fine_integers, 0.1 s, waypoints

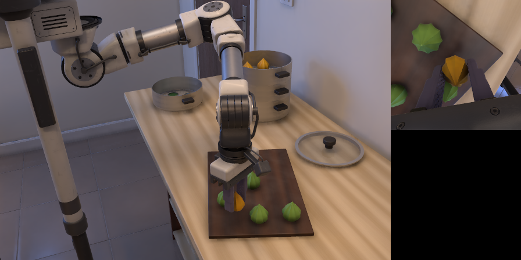R 449 -416 64, 0 0 -100, -93 -38 0, 32. Base. Camera 94 -1033 644, 35 80 -48, 90 -43 -6
44867,-41560,6378,26026,-17518,-24,3196,0,0,0

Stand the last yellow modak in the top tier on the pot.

48960,-37424,10830,26904,-16101,14,2991,41,-12,-1
